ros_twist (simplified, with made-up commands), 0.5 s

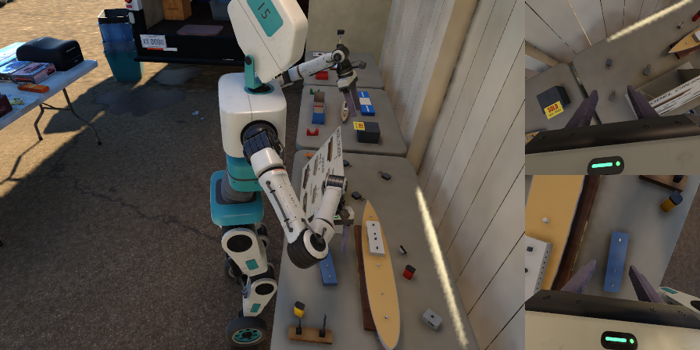R 287 -308 74, -2 -23 -97, -100 8 0, 80. L 539 264 319, 33 -24 -91, -58 -82 0, 70. Base. Camera -48 -1061 1016, 10 79 -61, 99 -12 0

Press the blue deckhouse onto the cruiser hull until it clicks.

right_twist: {linear: {x: -0.012, y: -0.001, z: -0.033}, angular: {x: 0.01, y: 0.01, z: -0.02}}
right_gripper: {position: 0.080}
left_twist: {linear: {x: 0.000, y: 0.000, z: 0.000}, angular: {x: 0.00, y: 0.00, z: 0.00}}
left_gripper: {position: 0.070}
cmd_vel: {linear: {x: 0.000, y: 0.000}, angular: {z: 0.000}}
